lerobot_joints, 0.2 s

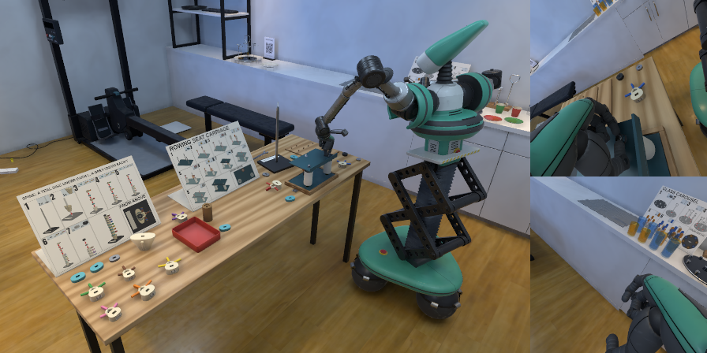R joints 114 78 -116 116 -134 63 -71, 546 -363 169, 27 22 -94, 64 -77 1, 34, tips 16 13 110, 15 80 110, 6 44 74, -10 40 66, -21 39 60. L joints 15 132 -59 120 9 37 56, 288 433 123, 0 0 -100, -60 80 0, 1, tips 18 -35 106, 19 -58 107, 7 -43 72, -10 -40 64, -21 -39 58. Torso joints 213. Base. Camera -1009 1512 940, 76 -43 -49, -49 -87 1
{"right_j1.pos": 113.6, "right_j2.pos": 78.3, "right_j3.pos": -116.1, "right_j4.pos": 115.5, "right_j5.pos": -134.3, "right_j6.pos": 62.9, "right_j7.pos": -71.4, "right_grip.pos": 35, "right_thumb_x.pos": 15.5, "right_thumb_y.pos": 12.9, "right_thumb_z.pos": 109.7, "right_index_x.pos": 15.2, "right_index_y.pos": 80.0, "right_index_z.pos": 110.3, "right_middle_x.pos": 6.1, "right_middle_y.pos": 43.8, "right_middle_z.pos": 74.4, "right_ring_x.pos": -10.0, "right_ring_y.pos": 40.0, "right_ring_z.pos": 65.9, "right_little_x.pos": -21.0, "right_little_y.pos": 39.3, "right_little_z.pos": 59.6, "left_j1.pos": 14.7, "left_j2.pos": 131.7, "left_j3.pos": -58.9, "left_j4.pos": 119.7, "left_j5.pos": 8.9, "left_j6.pos": 36.6, "left_j7.pos": 56.2, "left_grip.pos": 2, "left_thumb_x.pos": 17.5, "left_thumb_y.pos": -34.5, "left_thumb_z.pos": 105.5, "left_index_x.pos": 19.0, "left_index_y.pos": -58.5, "left_index_z.pos": 106.8, "left_middle_x.pos": 6.6, "left_middle_y.pos": -43.5, "left_middle_z.pos": 72.1, "left_ring_x.pos": -9.7, "left_ring_y.pos": -40.1, "left_ring_z.pos": 64.4, "left_little_x.pos": -21.1, "left_little_y.pos": -39.1, "left_little_z.pos": 58.2, "t1.pos": 212.7, "forward.pos": 0.0, "left.pos": 0.0, "turn_left.pos": 0.0}

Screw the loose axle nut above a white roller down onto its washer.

{"right_j1.pos": 113.6, "right_j2.pos": 78.4, "right_j3.pos": -116.1, "right_j4.pos": 115.5, "right_j5.pos": -134.3, "right_j6.pos": 62.9, "right_j7.pos": -71.4, "right_grip.pos": 35, "right_thumb_x.pos": 15.6, "right_thumb_y.pos": 13.0, "right_thumb_z.pos": 109.7, "right_index_x.pos": 15.2, "right_index_y.pos": 79.9, "right_index_z.pos": 110.2, "right_middle_x.pos": 6.3, "right_middle_y.pos": 43.7, "right_middle_z.pos": 74.8, "right_ring_x.pos": -10.0, "right_ring_y.pos": 40.1, "right_ring_z.pos": 65.2, "right_little_x.pos": -21.5, "right_little_y.pos": 39.3, "right_little_z.pos": 58.9, "left_j1.pos": 5.7, "left_j2.pos": 127.5, "left_j3.pos": -46.5, "left_j4.pos": 110.7, "left_j5.pos": -6.3, "left_j6.pos": 53.2, "left_j7.pos": 48.8, "left_grip.pos": 0, "left_thumb_x.pos": 19.5, "left_thumb_y.pos": -49.2, "left_thumb_z.pos": 97.7, "left_index_x.pos": 21.0, "left_index_y.pos": -46.5, "left_index_z.pos": 99.8, "left_middle_x.pos": 6.6, "left_middle_y.pos": -43.5, "left_middle_z.pos": 69.0, "left_ring_x.pos": -9.7, "left_ring_y.pos": -40.1, "left_ring_z.pos": 61.4, "left_little_x.pos": -20.1, "left_little_y.pos": -39.1, "left_little_z.pos": 55.2, "t1.pos": 212.7, "forward.pos": 0.0, "left.pos": 0.0, "turn_left.pos": 0.0}
